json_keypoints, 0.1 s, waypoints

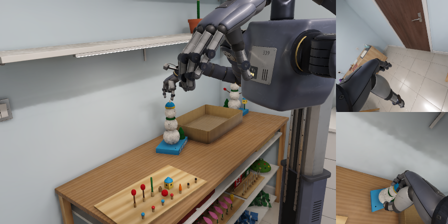R 239 -626 1109, 14 4 -99, 27 -96 0, 34, tips 15 12 124, 15 78 125, 6 43 74, -10 40 66, -21 39 60. L 471 352 1398, 0 0 -100, -100 0 0, 96, tips 15 12 123, 21 -106 124, 4 -106 125, -13 -107 122, -28 -104 102. Camera 694 764 1489, -29 -91 -30, -95 32 -5
{"right": {"points": [222.4, -631.0, 1227.9, 231.8, -600.0, 1109.3, 246.2, -651.8, 1109.1], "thumb": [15.1, 12.2, 124.5], "index": [15.3, 78.5, 125.2], "middle": [5.8, 43.2, 74.5], "ring": [-10.0, 39.9, 66.4], "little": [-21.1, 39.3, 59.7]}, "left": {"points": [470.6, 351.6, 1518.3, 412.5, 351.5, 1398.4, 528.5, 351.6, 1398.3], "thumb": [15.1, 12.0, 123.1], "index": [21.1, -105.7, 124.2], "middle": [4.0, -106.2, 125.3], "ring": [-12.5, -106.9, 121.5], "little": [-28.1, -104.4, 102.2]}}

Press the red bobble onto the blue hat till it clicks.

{"right": {"points": [241.6, -587.8, 1209.8, 252.6, -562.5, 1091.3, 264.0, -600.4, 1090.9], "thumb": [15.6, 20.9, 123.9], "index": [15.8, 71.3, 124.7], "middle": [5.8, 43.2, 74.4], "ring": [-10.0, 40.0, 66.3], "little": [-20.9, 39.4, 59.7]}, "left": {"points": [471.0, 350.8, 1517.6, 413.0, 350.7, 1397.7, 529.0, 350.7, 1397.6]}}
